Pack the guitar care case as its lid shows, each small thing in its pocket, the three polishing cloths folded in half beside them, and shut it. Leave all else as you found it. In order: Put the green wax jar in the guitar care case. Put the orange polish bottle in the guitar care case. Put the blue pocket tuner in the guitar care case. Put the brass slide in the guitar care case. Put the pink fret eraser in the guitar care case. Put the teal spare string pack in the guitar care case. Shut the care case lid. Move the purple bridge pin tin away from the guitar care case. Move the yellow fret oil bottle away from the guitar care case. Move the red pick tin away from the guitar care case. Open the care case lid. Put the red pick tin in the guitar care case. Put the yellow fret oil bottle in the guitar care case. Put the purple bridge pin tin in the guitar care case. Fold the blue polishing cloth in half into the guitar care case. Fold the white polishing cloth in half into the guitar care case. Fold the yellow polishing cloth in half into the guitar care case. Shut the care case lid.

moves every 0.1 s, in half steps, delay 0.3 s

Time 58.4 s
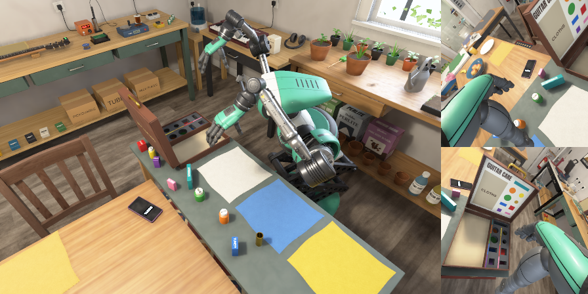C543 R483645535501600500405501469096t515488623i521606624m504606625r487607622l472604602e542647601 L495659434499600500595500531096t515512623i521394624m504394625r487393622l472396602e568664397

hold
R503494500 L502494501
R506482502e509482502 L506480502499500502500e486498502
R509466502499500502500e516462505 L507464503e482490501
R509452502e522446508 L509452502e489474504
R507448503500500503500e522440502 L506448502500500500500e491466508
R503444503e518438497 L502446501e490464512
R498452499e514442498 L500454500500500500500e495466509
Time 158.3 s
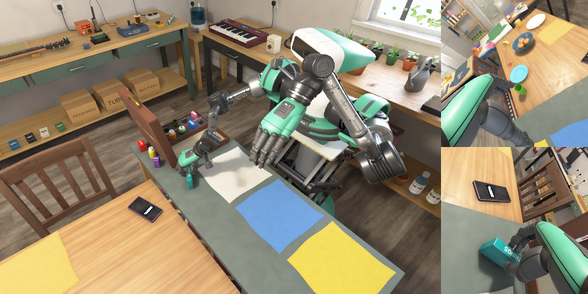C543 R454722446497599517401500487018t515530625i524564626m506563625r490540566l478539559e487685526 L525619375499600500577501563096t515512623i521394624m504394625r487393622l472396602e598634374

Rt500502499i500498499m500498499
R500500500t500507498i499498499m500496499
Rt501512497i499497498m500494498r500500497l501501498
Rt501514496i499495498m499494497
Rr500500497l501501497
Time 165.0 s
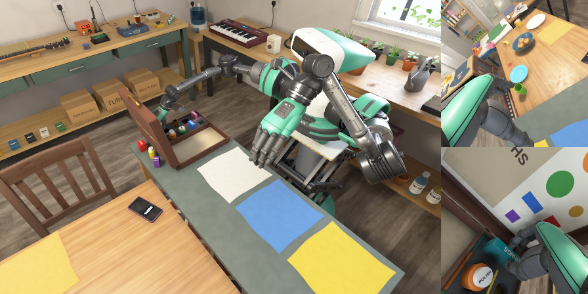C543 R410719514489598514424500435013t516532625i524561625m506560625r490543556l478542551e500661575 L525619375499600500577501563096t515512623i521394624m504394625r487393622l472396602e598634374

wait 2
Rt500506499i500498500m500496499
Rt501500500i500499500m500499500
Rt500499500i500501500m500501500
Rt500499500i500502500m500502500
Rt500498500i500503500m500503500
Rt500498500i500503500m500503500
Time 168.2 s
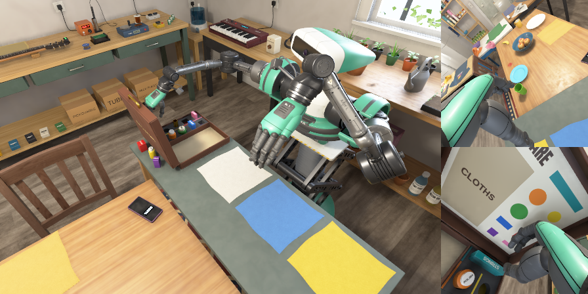C543 R412690513491599506424497436030t515524625i524569626m507569626r490540566l478539560e501656576 L525619375499600500577501563096t515512623i521394624m504394625r487393622l472396602e598634374

R514410488487500494500
R511412483488500496500
R506416474489500494500
R500418462492500491500
R496422453493500489500
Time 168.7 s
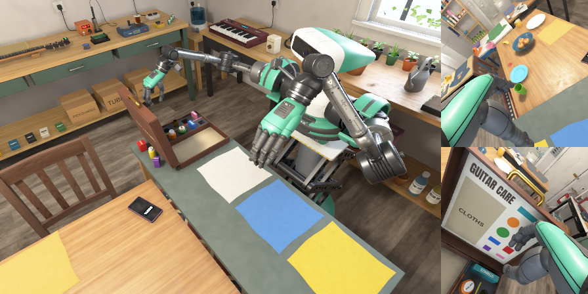C543 R416665509495600494423492437033t515523625i524571626m507571626r490540566l478539560e496656571 L525619375499600500577501563096t515512623i521394624m504394625r487393622l472396602e598634374

R492426450493500489500
R489432450493500489500
R476446450495500491500
R456466449498500493500
R446486452501500496500
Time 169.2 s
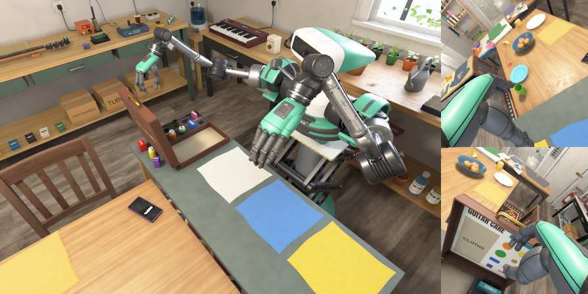C543 R416646499503599487422494437033t515523625i524571626m507571626r490540566l478539560e486654554 L525619375499600500577501563096t515512623i521394624m504394625r487393622l472396602e598634374

R449498459503500497500
R459504472
R473504483503500500500
R485504493
R494500498
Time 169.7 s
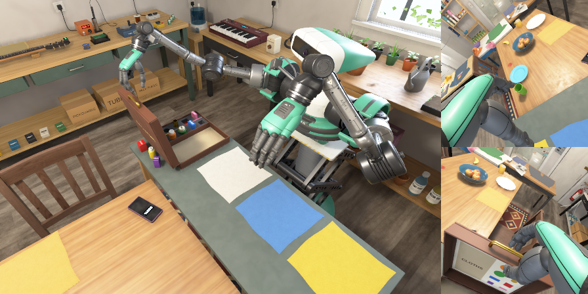C543 R405638485510598486422499437033t515523625i524571626m507571626r490540566l478539560e483637527 L525619375499600500577501563096t515512623i521394624m504394625r487393622l472396602e598634374

R496500502
hold
hold
R498504499
R497510497
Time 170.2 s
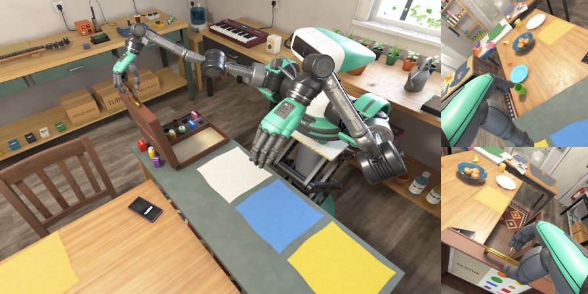C543 R402638484510599487422500437033t515523625i524571626m507571626r490540566l478539560e484632524 L525619375499600500577501563096t515512623i521394624m504394625r487393622l472396602e598634374

R497522495
R497530495497500500500
R497532495
R498528496
R503520497
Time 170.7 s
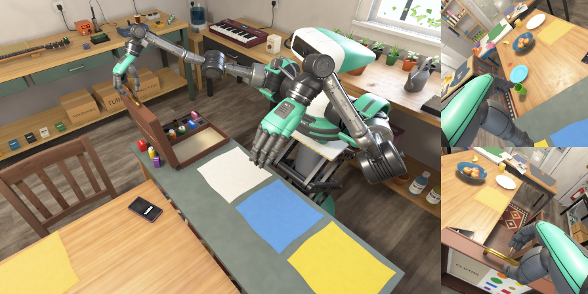C543 R401642483510599487422499437033t515523625i524571626m507571626r490540566l478539560e483637525 L525619375499600500577501563096t515512623i521394624m504394625r487393622l472396602e598634374

R503512500
hold
R501500498
hold
hold
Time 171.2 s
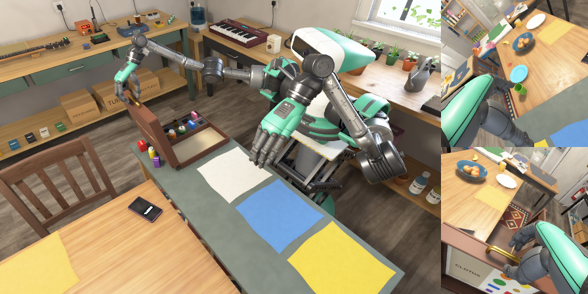C543 R401647482510598486422499437033t515523625i524571626m507571626r490540566l478539560e482643528 L525619375499600500577501563096t515512623i521394624m504394625r487393622l472396602e598634374

Rt500505500i500496500m500497500
Rt500507500i500494500m500494500
Rt500507500i500494500
Rt500506500i500494500m500494500
Rt500506500i500494500m500494500
Rt500506500i500494500m500494500
Rt500506500i500494500m500494500
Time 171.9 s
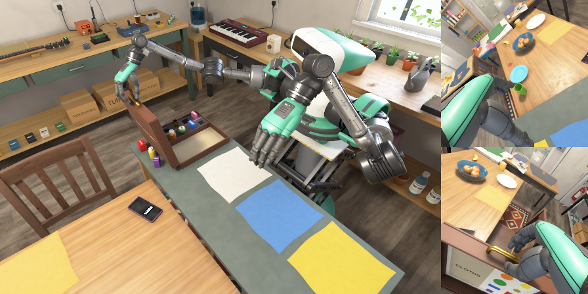C543 R401647482510598486422499437021t515529625i524565626m507565626r490540566l478539560e482643528 L525619375499600500577501563096t515512623i521394624m504394625r487393622l472396602e598634374

Rt500502500i500493500m500494500
Rt500501499i500493499m500494499
Rt500503499i499497499m500499499
Rt501512497i499496498m499497498r500500499l500500499
Rt502519494i498494497m499495497r500500497l501500497
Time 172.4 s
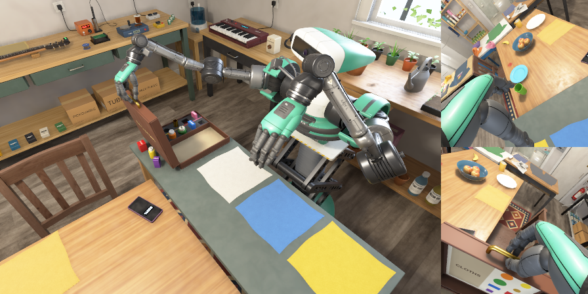C543 R401647482510598486422499437008t515535625i524557626m507557626r490540566l478539560e482643528 L525619375499600500577501563096t515512623i521394624m504394625r487393622l472396602e598634374

Rt502522492i498491496m499492496
Ri498490496r500500497l501501497
Rt502520493r500500497l501501497
hold
Rr500500497l500500498
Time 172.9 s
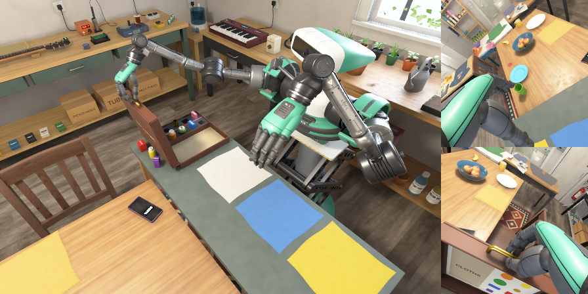C543 R401648482510598486422499437005t515536625i524556626m506556625r490540563l479539557e482643528 L525619375499600500577501563096t515512623i521394624m504394625r487393622l472396602e598634374

hold
Rr500501497l500500498
hold
R503498505
R511496512500500503500r499501498l500501499
R522494520498500506500e498528550
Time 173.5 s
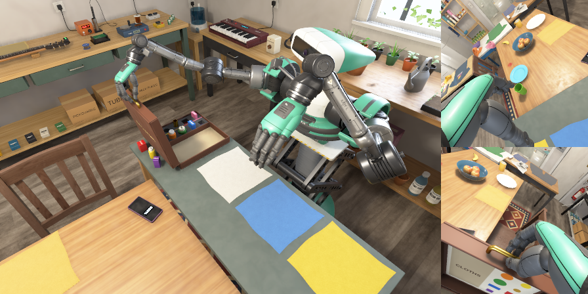C543 R401648482510598486422499437005t515536625i525556625m506556625r490541558l479540553e482643528 L525619375499600500577501563096t515512623i521394624m504394625r487393622l472396602e598634374

R531492528495500506500
R540492537492500507500i497490496r500501499l500501499
R544492541491500508500
R546494542492500509500
R547498543492500509500
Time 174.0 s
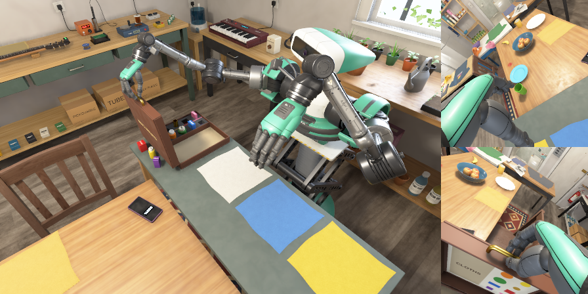C543 R407646487505598482422493437004t515537625i525556626m506556625r490542556l478541552e482651541 L525619375499600500577501563096t515512623i521394624m504394625r487393622l472396602e598634374

R546500545492500509500
R546502545492500507500
R545506543492500507500
R545508543492500509500
R545508543492498509500
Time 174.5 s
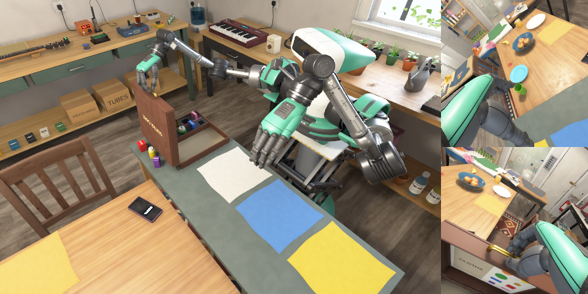C543 R420645497496597475424481438004t515536625i524556625m506556625r490542556l478542551e490658562 L526619375499600500577501563096t515512623i521394624m504394625r487393622l472396602e598634374

R546510539492498509500e610406593
R544512538492500509500e609416569
R544516541491500508500
R543518539491500508500
R543522539492500509500t501519493m500493497r500501500
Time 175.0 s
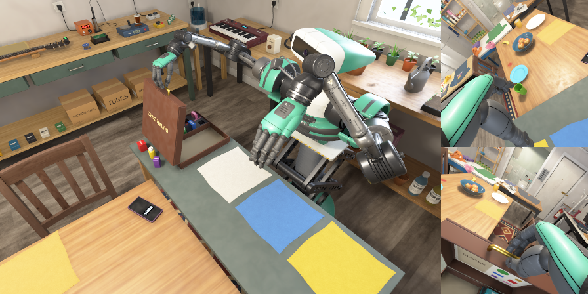C543 R431647505489595469426471439004t515536625i524556625m506556625r490542556l478542551e509645583 L526619375499600500577501563096t515512623i521394624m504394625r487393622l472396602e598634374

R541524538492500509500
R540526537492500509500
R535524533494500508500
R530522529495500506500
R519518521496500505500
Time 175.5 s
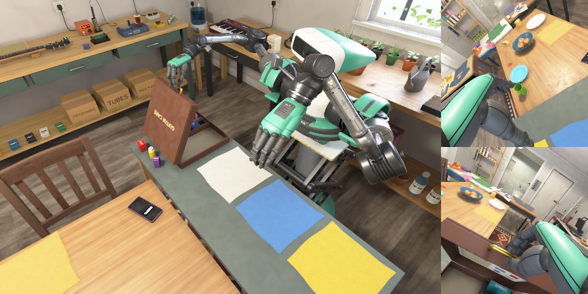C543 R443653516479590461429459442004t515536625i524556625m506555625r490543556l478542551e537638596 L526619375499600500577501563096t515512623i521394624m504394625r487393622l472396602e598634374

R510512513497500503500
R504506508
hold
hold
hold
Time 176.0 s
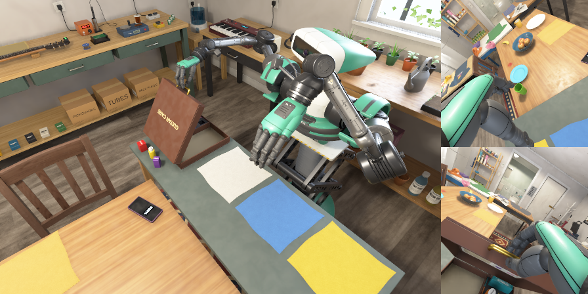C543 R449657520476588458431454444004t515536625i524556625m506555625r490543556l478542551e546641598 L526619375499600500577501563096t515512623i521394624m504394625r487393622l472396602e598634374

R498502506t500520493
R501506511499500502500
R509512518496500505500
R517520524495500506500
R523526529495500506500
R525530530494500508500
R525532530494500508500
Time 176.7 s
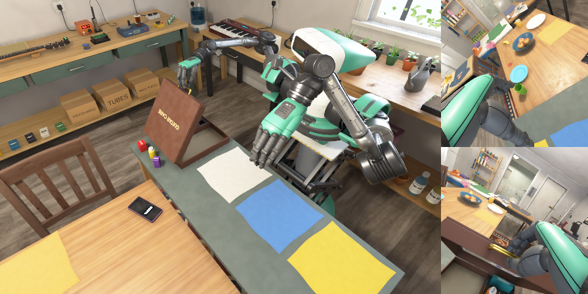C543 R451658522474586457432452445004t515537625i524556625m506555625r490543556l478542551e551645599 L526619374499600500577501563096t515512623i521394624m504394625r487393622l472396602e598634374

R525532530495500509500
R525534530495500509500
R523534529494500508500e547560492
R517528524495500506500e523596485
R506516515e503582487
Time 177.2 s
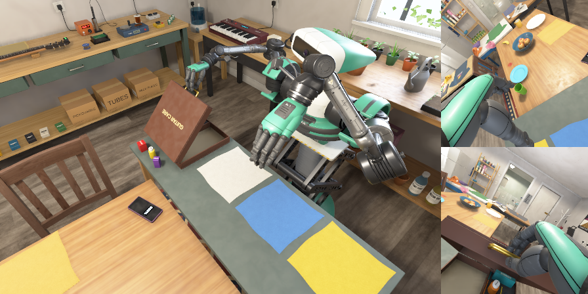C543 R458665528469582452435445447003t516537625i524556625m506555625r490543556l478542551e562654599 L526619375499600500577501563096t515512623i521394624m504394625r487393622l472396602e598634374

Rt498519493i498490497m499494498e497534495
hold
hold
hold
R499500502500500500500
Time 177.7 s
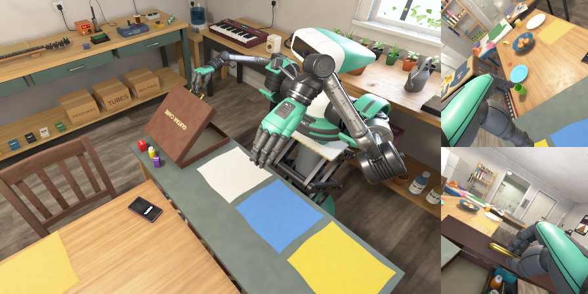C543 R462671531466579449438440449003t516537625i524556626m506555625r490543556l478542551e568670596 L526619375499600500577501563096t515512623i521394624m504394625r487393622l472396602e598634374

hold
hold
hold
R500500500
hold
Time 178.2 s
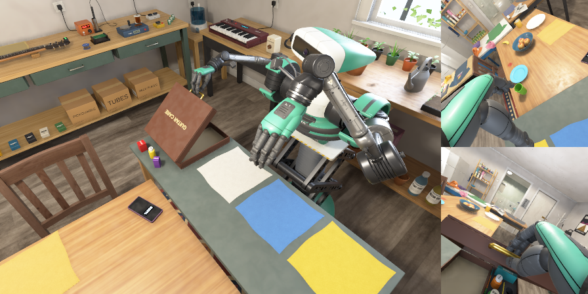C543 R462671531466579449438441449003t515538625i524556626m506555625r490543556l478542551e568670596 L525619375499600500577501563096t515512623i521394624m504394625r487393622l472396602e598634374

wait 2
Rt498517493
Rt499508497i499495498m500497498
Rt500499500i500501500m500501500
hold
Rt500499500i500502500m500502500
Rt500499500i500502500m500502500
Rt500497500i500504500m500504500
Rt500494499i500506500m500506500r500500503l500499501
Rt499494499i499505500r500498506l501498505
Rr500499504l500499504
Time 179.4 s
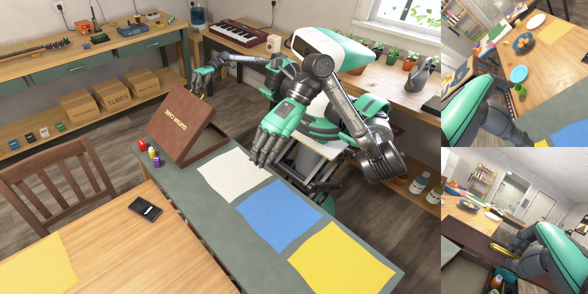C543 R462671531466579449438440449008t515534625i525558626m506557625r490543556l478542551e568670596 L525619375499600500577501563096t515512623i521394624m504394625r487393622l472396602e598634374

Rr500498506l500499503
Ri500500499r500498503l500500502
Rt500502499r500498503
Rr500500502l501500502
Rt500503500
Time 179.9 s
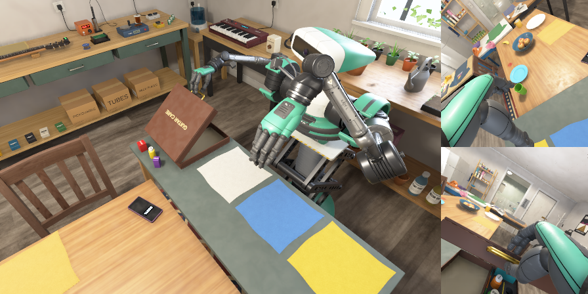C543 R462671531466579449438440449021t515527624i524564626m506563625r490541563l478540555e568670596 L525619375499600500577501563096t515512623i521394624m504394625r487393622l472396602e598634374

Rt500501500i500501500l501499503
Rt500499500i500496500m500495500r500500501
Ri500496500
Rm501495500
Ri500496500m500495500
Ri500496500m500495500
Ri500496500m500495500
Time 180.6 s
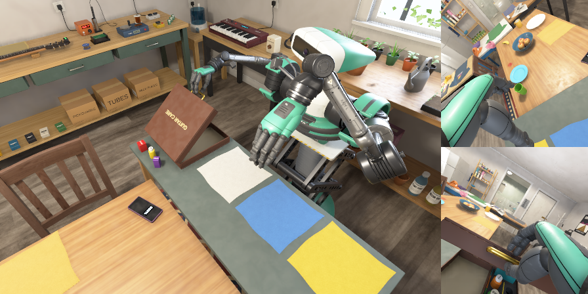C543 R462671531466579449438440449019t515526624i524561625m506559625r490540566l479539560e568670596 L525619375499600500577501563096t515512623i521394624m504394625r487393622l472396602e598634374

Ri500496500m500495500
Ri500496500
Ri500496500
Rt500502500i500499500
Rt501507499i499499499m500497498r500500499l500501499
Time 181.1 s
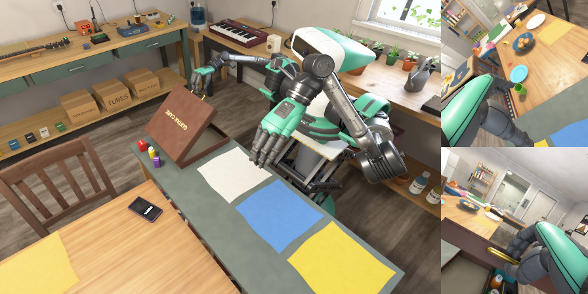C543 R462671531466579449438440449012t515526624i524555625m506551626r490540566l479539560e568670596 L525619375499600500577501563096t515512623i521394624m504394625r487393622l472396602e598634374

Rt501513497i499497498m500495497r500500497l500500498
Rt502518495i498494497m499493496l500500497
Rr500500497l501500497
Rt501515496i499495499m499491496r500500497
Ri499495498r500500497l501501498
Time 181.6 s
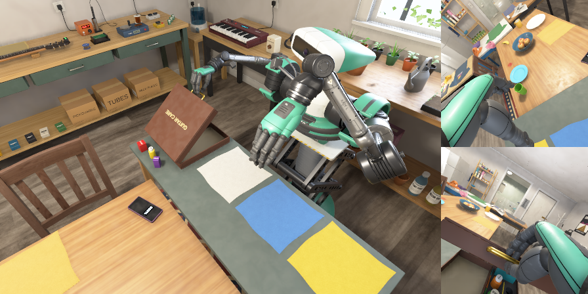C543 R462671531466579449438441449006t515529624i523551624m506549625r490540565l479539558e568670596 L525619375499600500577501563096t515512623i521394624m504394625r487393622l472396602e598634374

Rr500500497l500500498
Ri499495498r500500497l500500498
Rl500500498
Rr500501497l500501498
hold
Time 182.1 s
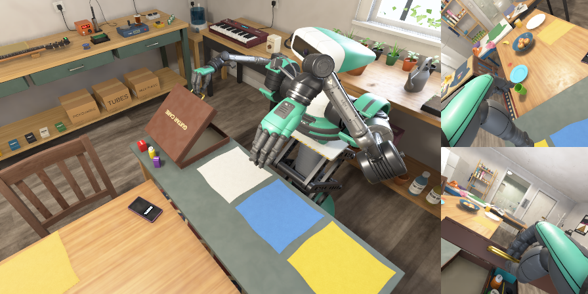C543 R462671531466579449438440449004t515530624i523550624m506548625r490540560l479539554e568670596 L525619375499600500577501563096t515512623i521394624m504394625r487393622l472396602e598634374

hold
Rr499501499l500501499
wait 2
R494492498501502498500m499491495r500501499l500501499
R488484496503502497500
R486480492503502497500
R486482492503500497500
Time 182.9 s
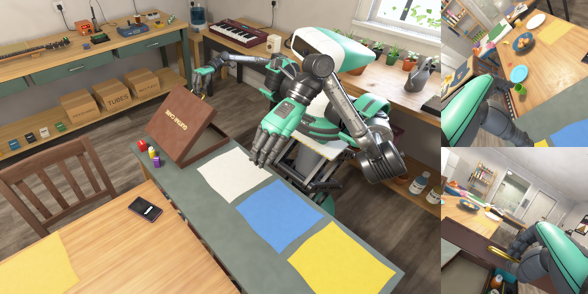C543 R462671531466579449438441449004t515530624i523550624m507548625r490542557l478541551e567669597 L525619375499600500577501563096t515512623i521394624m504394625r487393622l472396602e598634374

R491488495
R497494500
hold
hold
R500498500
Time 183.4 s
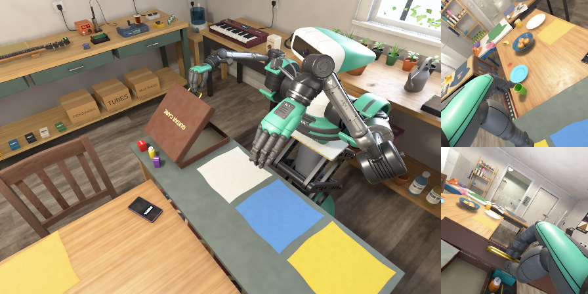C543 R459668529468581451436443448004t516530624i523550624m508548625r490542556l478542551e563665598 L525619375499600500577501563096t515512623i521394624m504394625r487393622l472396602e598634374

R500498497 B500500499
R498498496 B500500497
R498498493500498500500 B499500496
R498498490 B499500495
R497498488500498500500i499496499m497490494r500501500 B499500493
R495498483500496500500 B499499492
R495498481500496500500 B499499491
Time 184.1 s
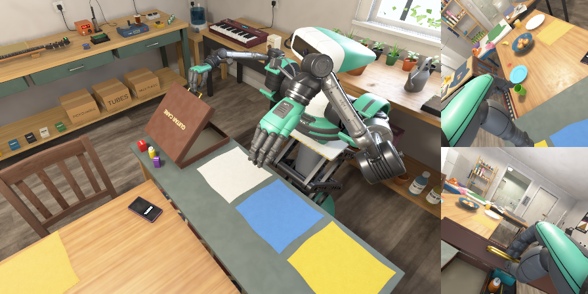C543 R459667529468581451436443448004t515530624i523550624m508548625r490542556l478542551e563665599 L525619375499600500578501563096t515512623i521394624m504394625r487393622l472396602e598634374

R493498479500496500500 B499499490
R493498477500496500500 B499500488
R491498472500496500500 B498500487
R491500470500494500500 B498500486
R491498470500494500500 B498499485
